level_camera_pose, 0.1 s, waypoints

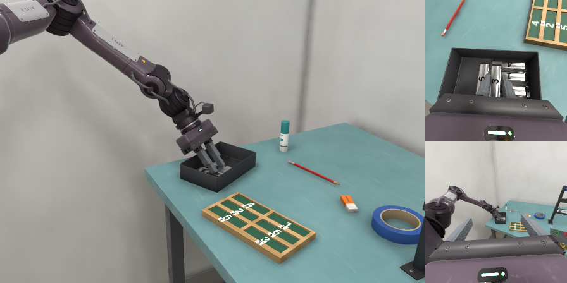R -315 88 521, 50 17 85, 86 2 -51, 110. L 9 530 1023, 54 79 -28, -58 12 -81, 25. Camera 1375, 0 41 91, 100 0 0
R421522380550517585586502449110 L502632506554579472442512419025

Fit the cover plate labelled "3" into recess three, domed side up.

L502625506554579471442511419024
